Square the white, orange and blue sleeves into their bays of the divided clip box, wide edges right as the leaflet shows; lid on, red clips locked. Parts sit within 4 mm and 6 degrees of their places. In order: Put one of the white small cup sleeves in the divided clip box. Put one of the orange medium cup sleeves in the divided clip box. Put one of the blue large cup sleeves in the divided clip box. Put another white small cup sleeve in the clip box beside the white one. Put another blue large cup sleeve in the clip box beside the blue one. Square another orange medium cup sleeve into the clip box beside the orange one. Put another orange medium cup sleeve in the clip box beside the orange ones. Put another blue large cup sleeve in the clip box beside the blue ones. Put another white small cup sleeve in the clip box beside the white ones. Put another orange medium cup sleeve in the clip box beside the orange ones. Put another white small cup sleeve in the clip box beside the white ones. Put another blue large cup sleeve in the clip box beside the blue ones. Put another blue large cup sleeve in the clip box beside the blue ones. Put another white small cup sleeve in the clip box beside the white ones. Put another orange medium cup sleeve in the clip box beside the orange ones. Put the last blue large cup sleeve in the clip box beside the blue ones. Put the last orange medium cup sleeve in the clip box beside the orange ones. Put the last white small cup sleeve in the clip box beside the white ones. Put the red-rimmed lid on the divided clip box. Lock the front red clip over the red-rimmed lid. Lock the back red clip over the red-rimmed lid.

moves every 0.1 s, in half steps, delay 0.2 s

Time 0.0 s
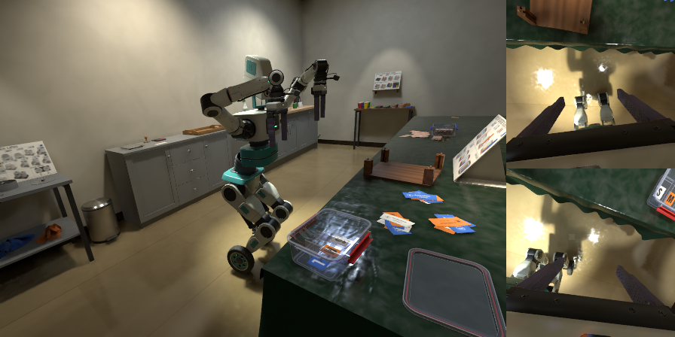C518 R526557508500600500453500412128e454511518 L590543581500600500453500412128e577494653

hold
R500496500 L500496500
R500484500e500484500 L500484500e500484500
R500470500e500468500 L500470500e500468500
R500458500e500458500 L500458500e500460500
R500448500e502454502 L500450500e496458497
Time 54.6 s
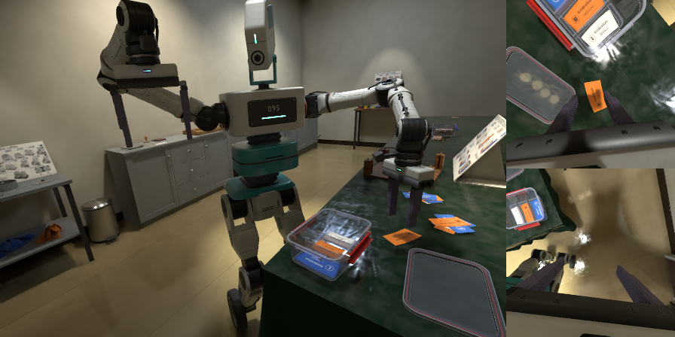C518 R442527396500600500407500463128e394482450 L606605410500600500473500596063e627512477

L509516508500492500500
hold
hold
hold
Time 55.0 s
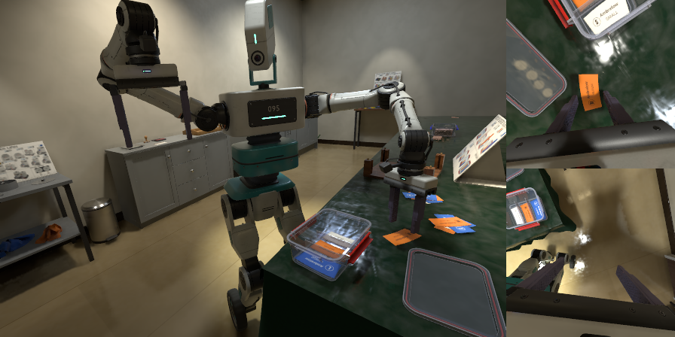C518 R441527396500600500407500463128e394482450 L610610412500600500464500593063e629514479

L500532500
L500560500
L502554500
L500528498500498502500
L498510500
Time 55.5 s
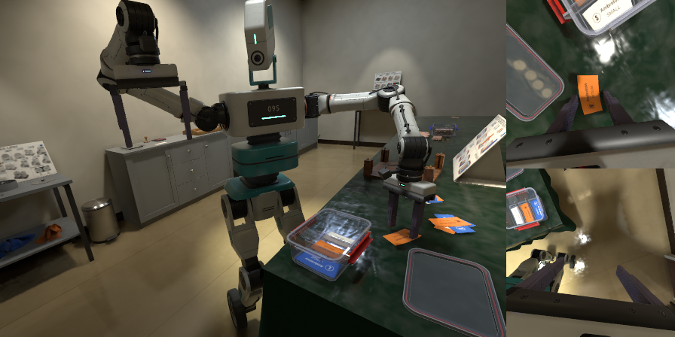C518 R441527396500600500407500463128e394482450 L610616413500600500464500593063e628518478

L500510500500500500500
hold
hold
L498510502500500500493
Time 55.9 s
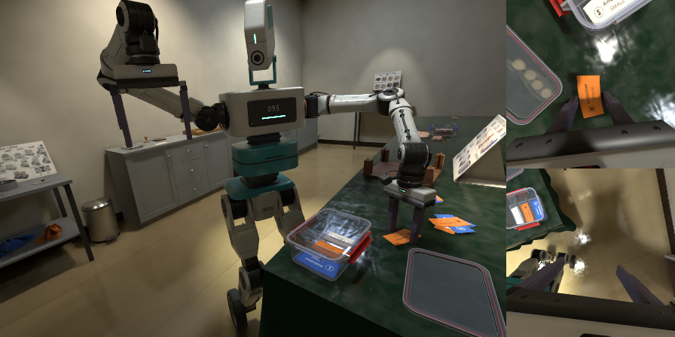C518 R441527396500600500407500463128e394482450 L610619412500600500464500593063e628519478

hold
hold
hold
hold
hold
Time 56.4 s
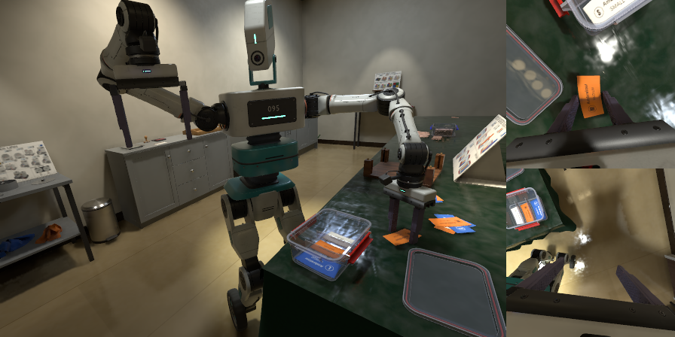C518 R441527396500600500407500463128e394482450 L610619412500600500464499593056e628520478

L502510502500500500495
hold
hold
hold
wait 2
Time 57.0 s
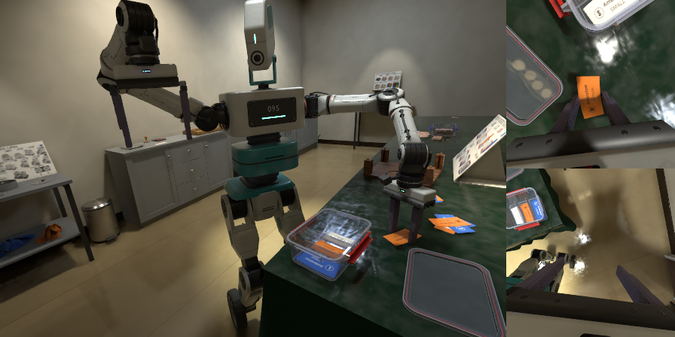C518 R441527396500600500407500463128e394482450 L610619412500600500464500593055e628520477

L502496502500500500490
L502478500500504500500
L506440479500520500500e495472495
L502410458500536500500e483460483
L471404439500548500500
L433416432500556500500
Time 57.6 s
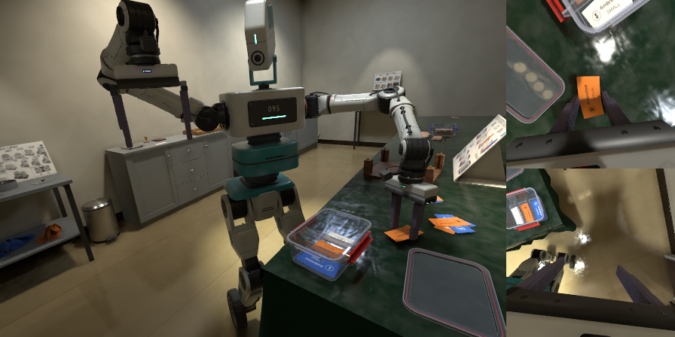C518 R442527396500600500407500463128e394482450 L610613411500600500470500595055e628517478

L399440440500558498500
L376464454500556500500e432486442
L365486472500556500500e432492448
L362500486498556500500e439500458
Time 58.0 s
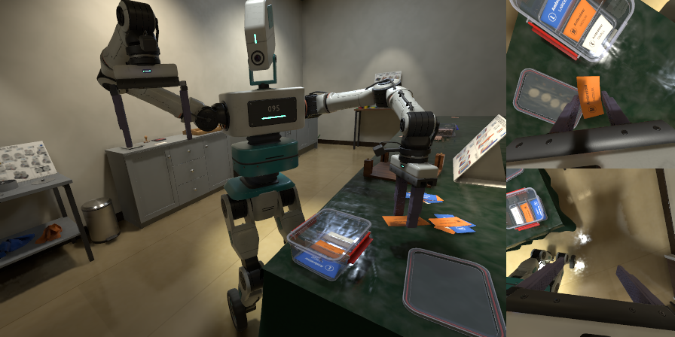C518 R441527396500600500407500463128e394482450 L597595397500600500510500599054e618511467

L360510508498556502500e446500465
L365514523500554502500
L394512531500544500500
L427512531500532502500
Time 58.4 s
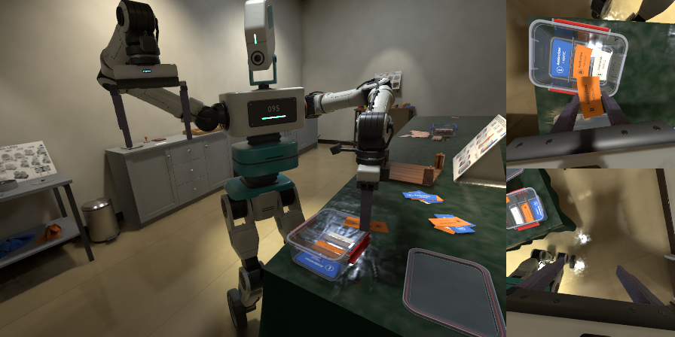C518 R441527396500600500407500463128e394482450 L567594394500600500551500586054e603510458

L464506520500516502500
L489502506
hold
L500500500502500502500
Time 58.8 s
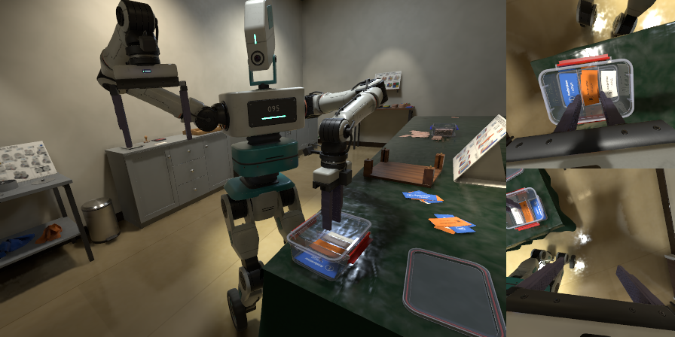C518 R441527396500600500407500463128e394482450 L550596400500600500571500570045e598511455

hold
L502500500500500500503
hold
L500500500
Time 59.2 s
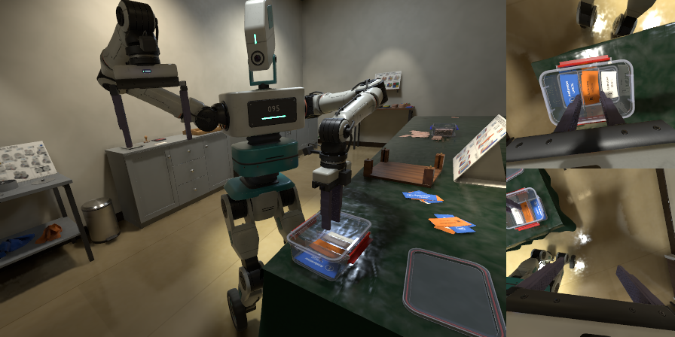C518 R441527396500600500407500463128e394482450 L549596400499600500571500570045e598511455

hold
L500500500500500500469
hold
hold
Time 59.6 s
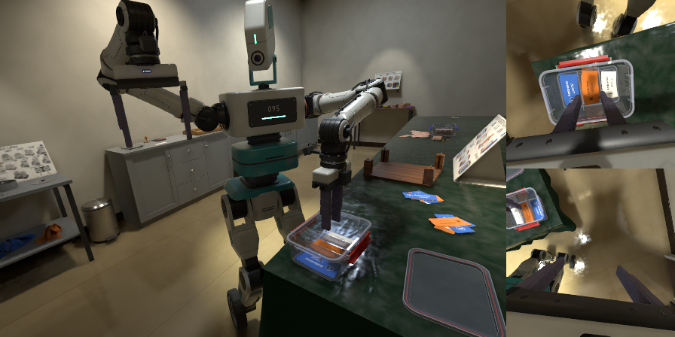C518 R441527396500600500407500463128e394482450 L550596400500600500571500570048e598511455

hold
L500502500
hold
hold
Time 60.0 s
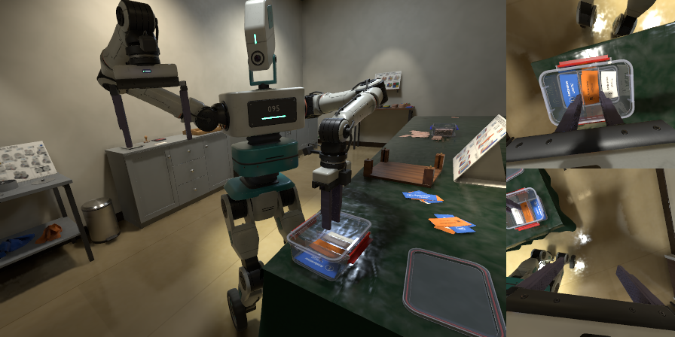C518 R441527396500600500407500463128e394482450 L550596400500600500571500570020e598511455

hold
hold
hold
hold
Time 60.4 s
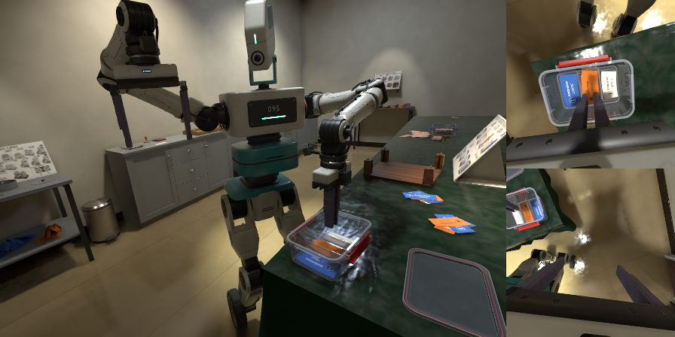C518 R441527396500600500407500463128e394482450 L550596400500600500571500570014e598511455

hold
L503544494
L504584489
L504592491
L501574496e487536491
L500550500
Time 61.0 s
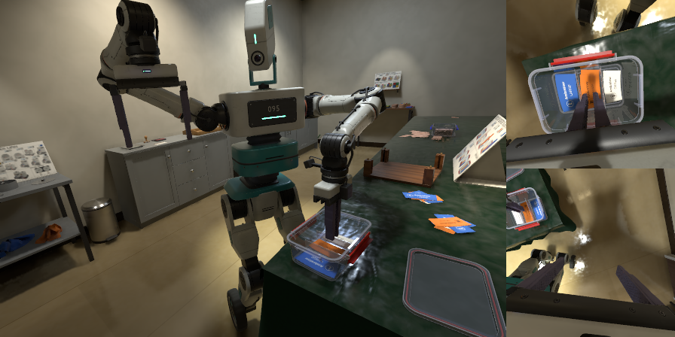C518 R441527395500600500407500463128e394482450 L550608399500600501571500570014e597517454

L500528500
L500514500
hold
hold
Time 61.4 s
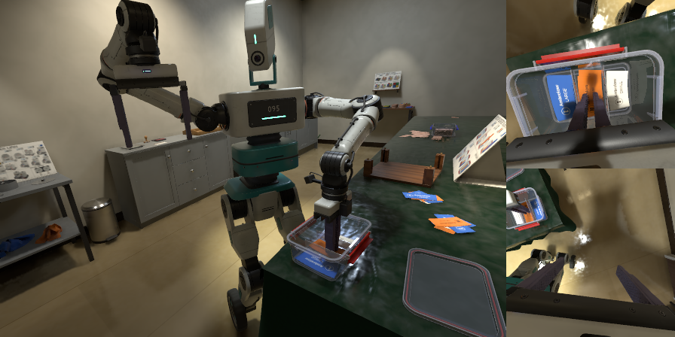C518 R441527396500600500407500463128e394482450 L550618398500600500571500570014e595523453

L500502500
L500500500
L497500507
L493500515500498500500
L492500521
L494500519500498500500
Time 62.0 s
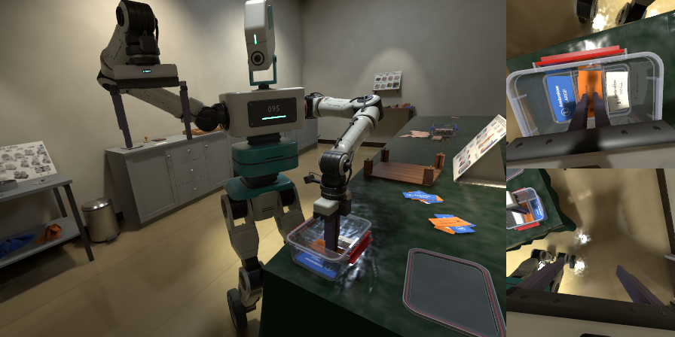C518 R441527396500600500407500463128e394482450 L550618400500600500571500571014e595523453

L498500512
L501500504500498500500
L500496500
L500486500
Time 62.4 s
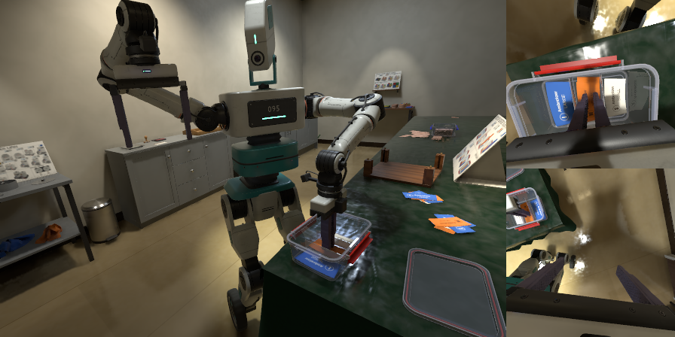C518 R441527396500600500407500463128e394482450 L549618403500600500570500572014e597522453

L500454500
L500424500e506454503
L500410500
L500416500
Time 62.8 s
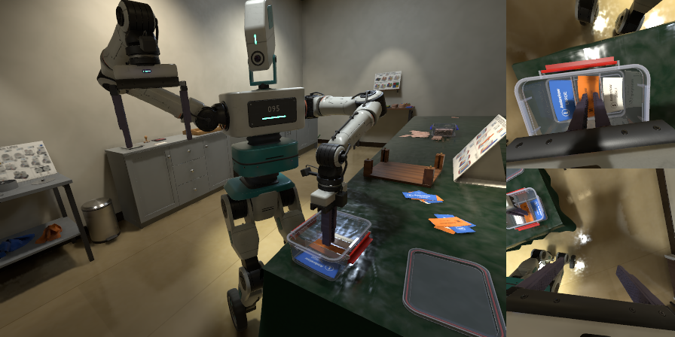C518 R442527396500600500407500463128e394482450 L549608403500600500570500572014e598516454

L500450500
L498484500
hold
L500500500
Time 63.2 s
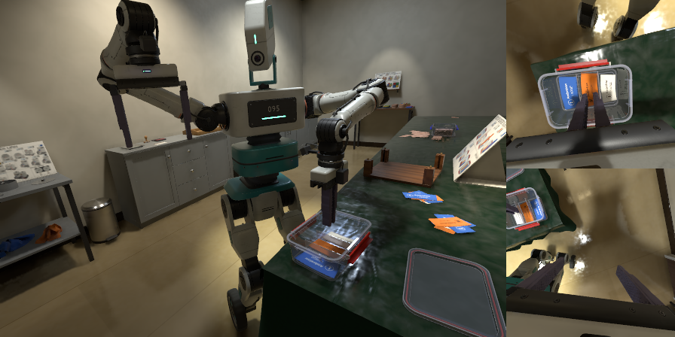C518 R441527396500600500407500463128e394482450 L549596403500600500570500572014e599511455

hold
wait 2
L506544489500502500500
L512586478500504500500e484548487
L509592483500504500500e484548489
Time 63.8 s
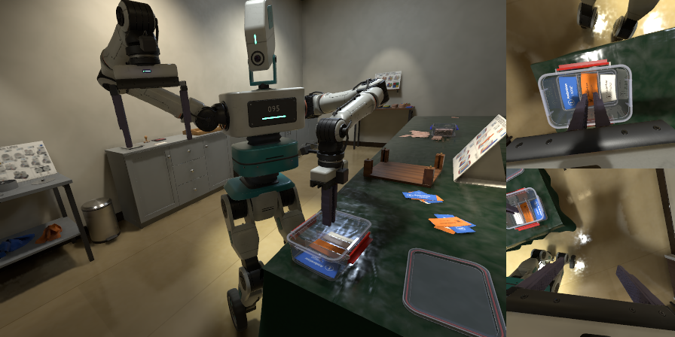C518 R441527396500600500407500463128e394482450 L549597402500600500570500572014e599513455

L503574494
L500552500
L500530500
L500512500
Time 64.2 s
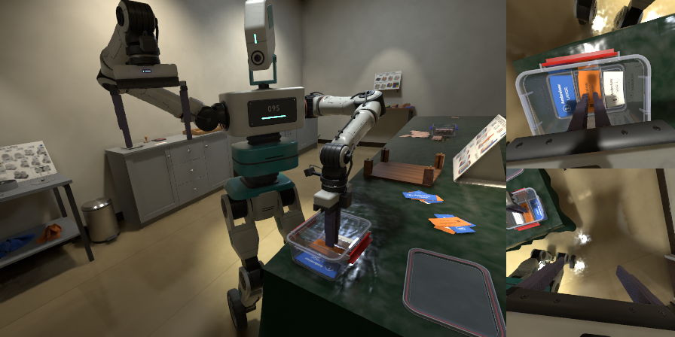C518 R441527395500600500407500463128e394482450 L550614400500600500571500570014e596521453

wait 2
L500502500
hold
L498502500
L498502502
L495502503
L495502503
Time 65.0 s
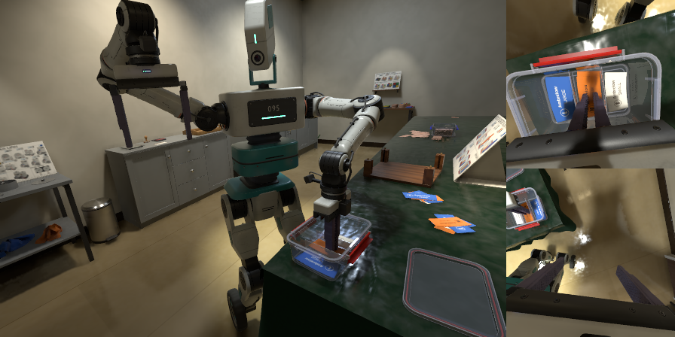C518 R441527396500600500407500463128e394482450 L550618400500600500571500570014e596523453

hold
hold
L498496502
L498486502
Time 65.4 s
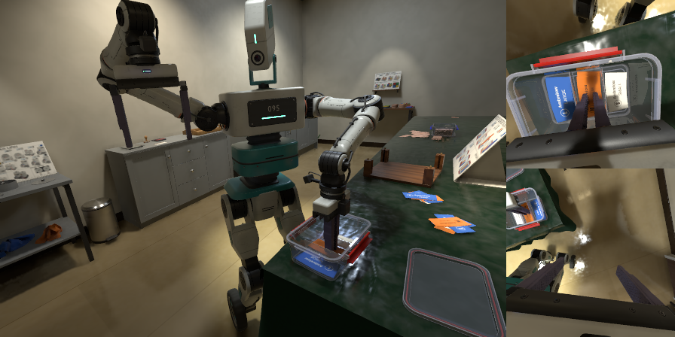C518 R441527396500600500407500463128e394482450 L550618400500600500571500570014e596523453

L500454500
L500422500e507454503
L500410500e505442505
L500416502e505456505
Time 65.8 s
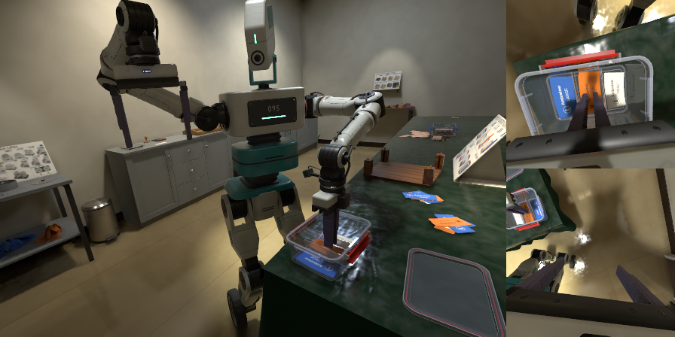C518 R441527395500600500407500463128e394482450 L550611400500600500571500570014e597521453

L500448502e505476505
L500484500
hold
hold
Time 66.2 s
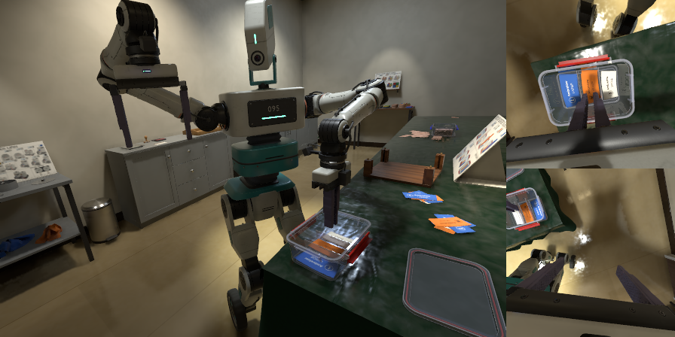C518 R441527396500600500407500463128e394482450 L550596400500600500571500570014e598511455

hold
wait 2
L505544497
L507584493
L507592495e489546492
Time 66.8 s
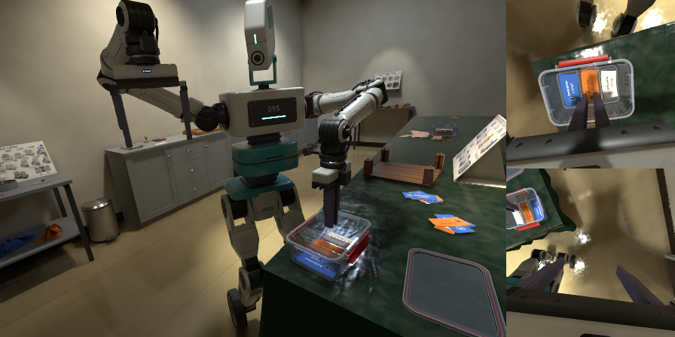C518 R441527396500600500407500463128e394482450 L550600400500600500571500570014e598513454

L502574498
L500550500
L500528500
L500512498
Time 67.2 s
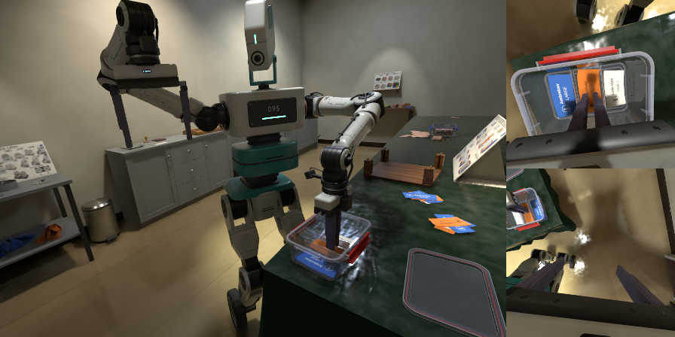C518 R441527396500600500407500463128e394482450 L551615399500600500571500570014e596521453

hold
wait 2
L498502502
L497502504
L495502507
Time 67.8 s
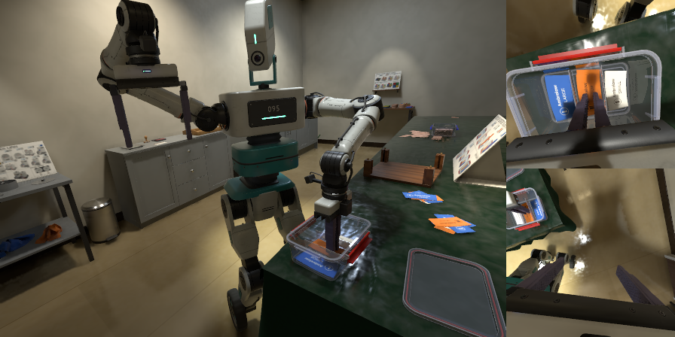C518 R441527396500600500407500463128e394482450 L551618399500600500571500570014e596523453

L492502509
L490502508
L492502509
L495502505
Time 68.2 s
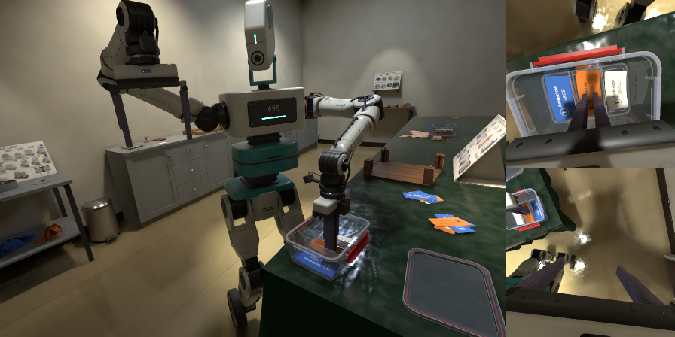C518 R441527396500600500407500463128e394482450 L549618401500600500571500570014e596523453

hold
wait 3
L497500504
L495500505
L495502505
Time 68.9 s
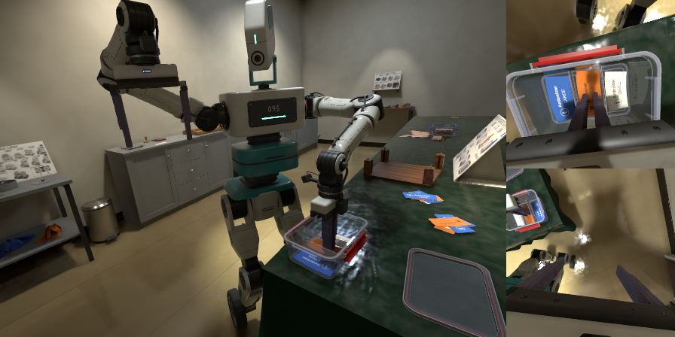C518 R441527396500600500407500463128e394482450 L549618401500600500571500570014e596523453

L495502505
L495502507
L495502505
hold
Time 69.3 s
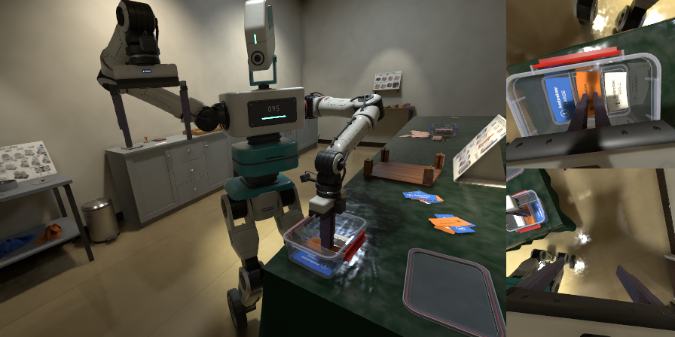C518 R441527396500600500407500463128e394482450 L548618403500600500571500570014e596522453

hold
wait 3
L497500504
L495500505
L495500505
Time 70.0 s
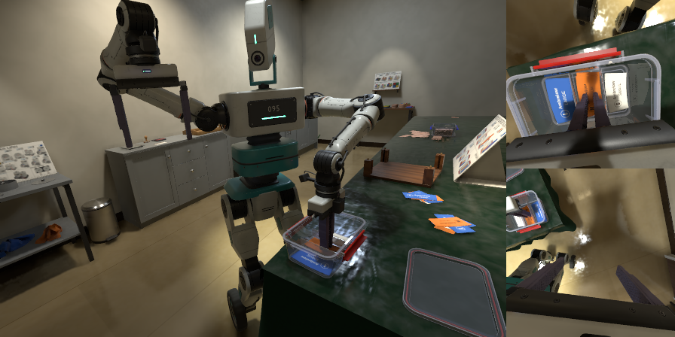C518 R441527396500600500407500463128e394482450 L547618403500600500571500570014e596522453

L495500505
L495500503
L497500504
hold
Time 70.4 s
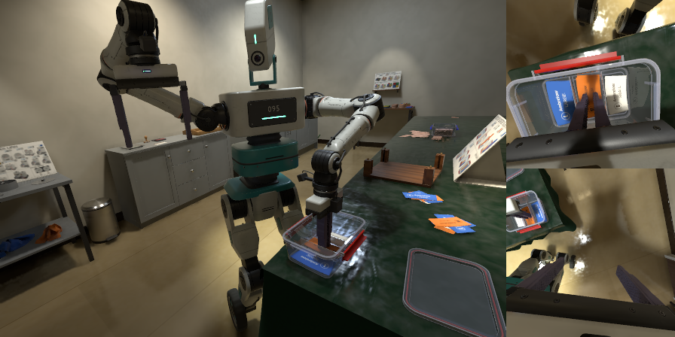C518 R441527396500600500407500463128e394482450 L546618404500600500571500570014e596522453

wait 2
L498500502
L497500504
L499500506
L499500506
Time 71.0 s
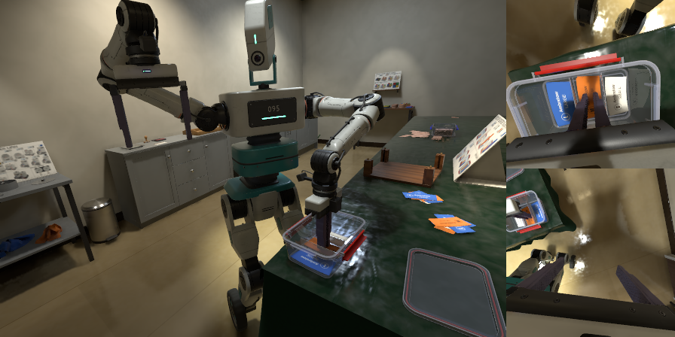C518 R441527396500600500407500463128e394482450 L546618405500600500571500570014e596522453

L499500506
L499500504
L500500502
hold
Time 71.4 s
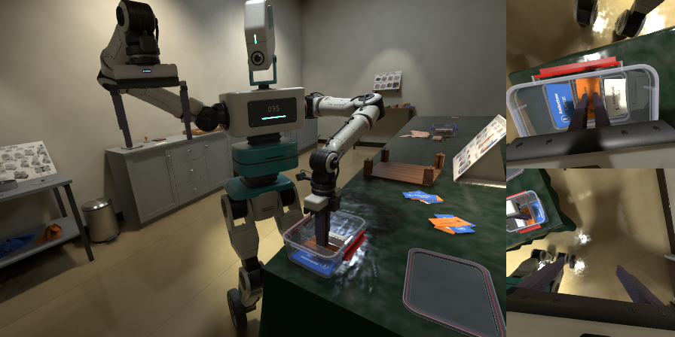C518 R441527396500600500407500463128e394482450 L545618406500600500571500570014e596522453

hold
L500502498
L503502494
L503502494
L503502494
L503502494
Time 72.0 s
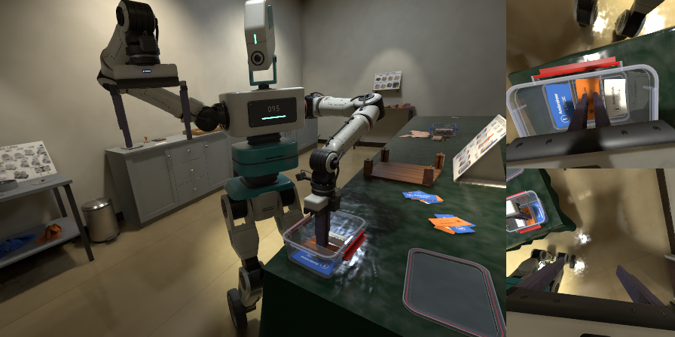C518 R441527396500600500407500463128e394482450 L545618406500600500571500570014e596522453

L503502494
hold
hold
hold
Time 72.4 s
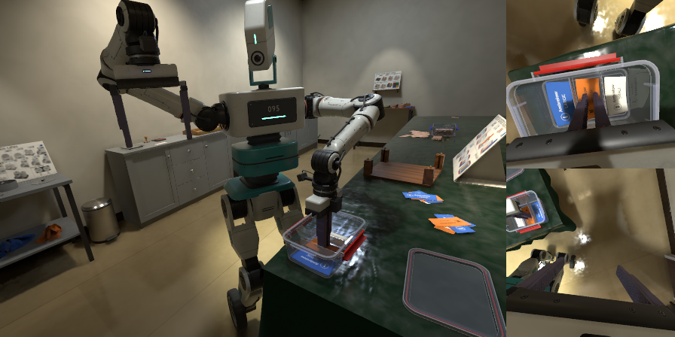C518 R441527396500600500407500463128e394482450 L546618404500600500571500570014e596522453

L500500498
hold
L503500496
hold
L502500498
L500500498
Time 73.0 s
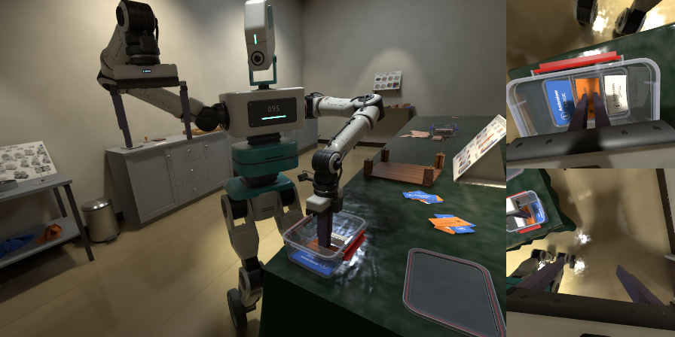C518 R441527396500600500407500463128e394482450 L547618404500600500571500570014e596522453

hold
hold
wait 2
L498500502
L498496502
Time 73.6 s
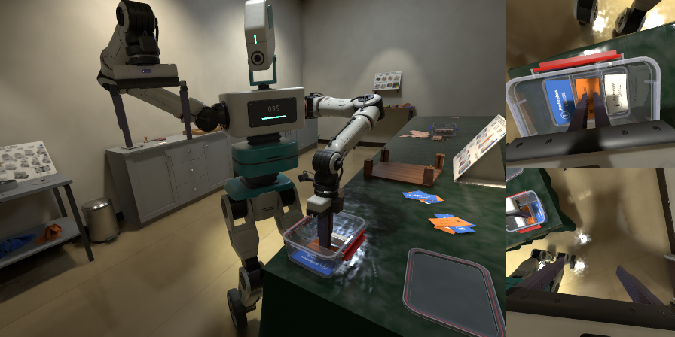C518 R441527396500600500407500463128e394482450 L547618404500600500571500570014e596523453

Re500500500 L500484502e498484500
L500448500e506464503
L500416500e509450506
L500406500e509448508
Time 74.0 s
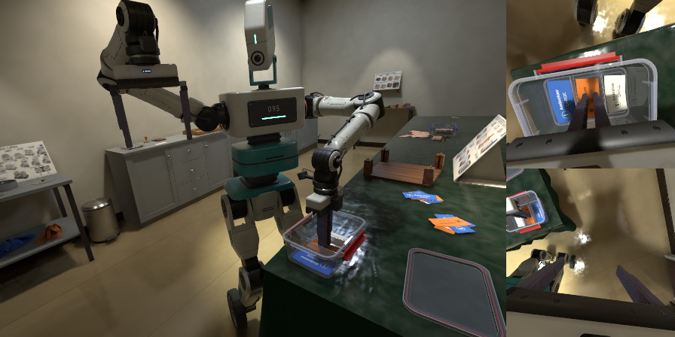C518 R441527396500600500407500463128e394482450 L546615404500600500571500570014e596521453

L508414501502496500540
L547444509502476500540
L590478517500454500540
L622498523500442500540e578484551
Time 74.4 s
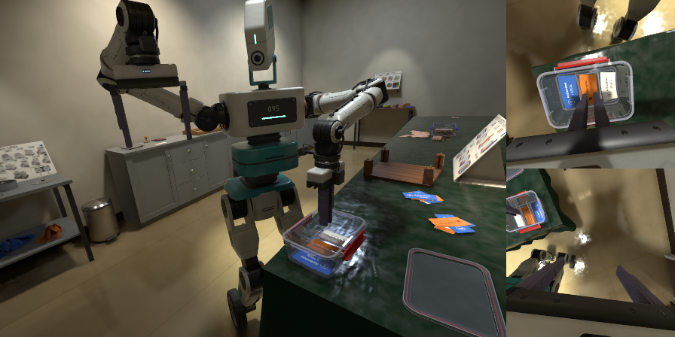C518 R441527396500600500407500463128e394482450 L550595405500600500566500575020e602509457

L636506526502436500522e578488560
L638510526502432500500e575496565
L637512528500430498500e567506564
L638514526500432498500e559506564
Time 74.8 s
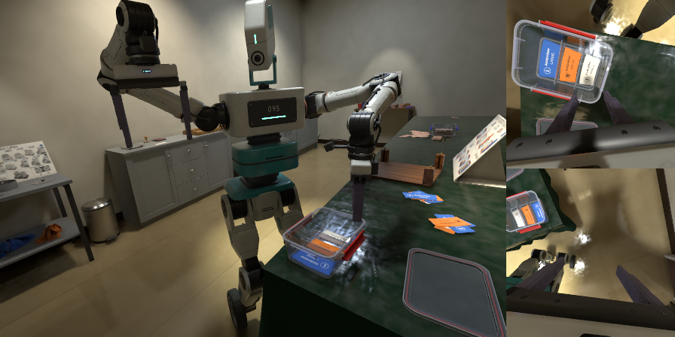C518 R441527396500600500407500463128e394482450 L579595410499600500523500597063e619507470

L638518526502432500500e550510560
L636518526500432500500e542510557
L636518526500434498500e536512556
L638516526500434498500e528514544
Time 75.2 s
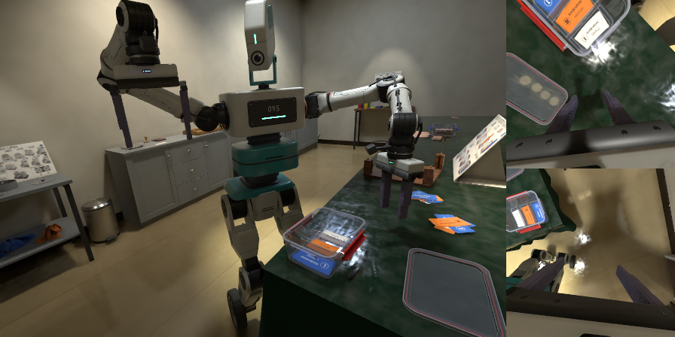C518 R441527396500600500407500463128e394482450 L609599416499600500471500596063e631509484

L638518526500432498500e522514537
L638518526500432500500e517516530
L632516525500434500500e511518518
L608510521500446498500
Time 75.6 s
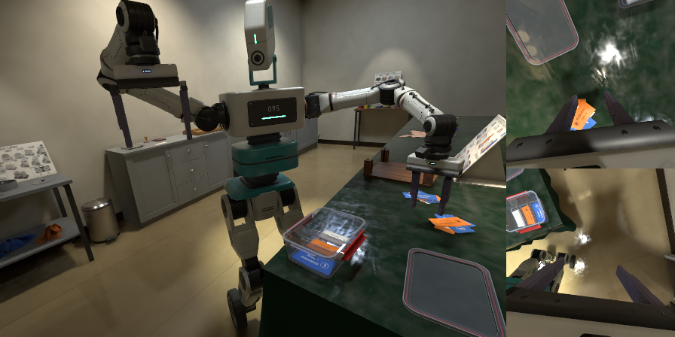C518 R441527396500600500407500463128e394482450 L636602421500600500431500573063e636511492

L577506515500464498500
L540502506500482498500
L512500502500494498500
L500500500
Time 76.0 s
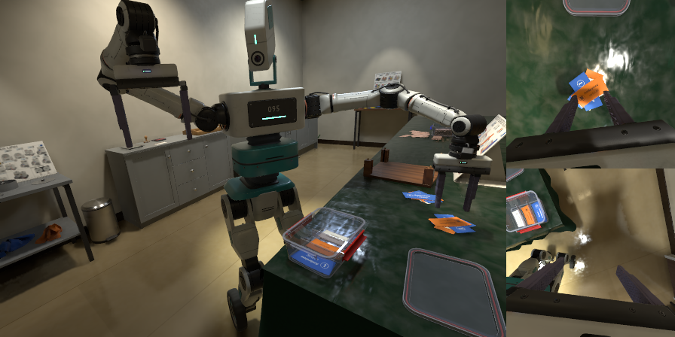C518 R441527396500600500407500463128e394482450 L657604425499600500410499543063e637515494

hold
L500500500
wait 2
L500508500500522500500
L500518500500548500500
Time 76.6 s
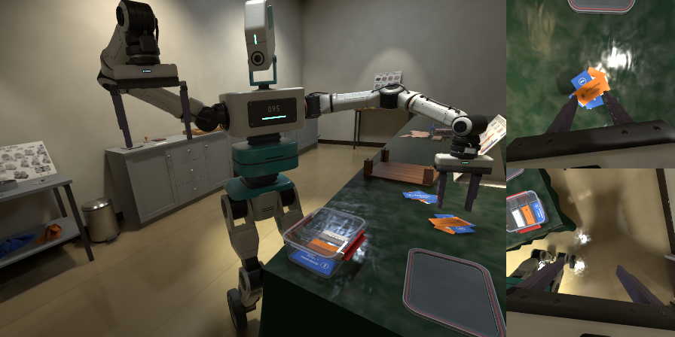C518 R441527396500600500407500463128e394482450 L657604425500600500410500543063e637515494

L498526500500564500500
L498528500500574500500e498510500
L498528502500578500500e498508498
L498528502500576500500e500516500
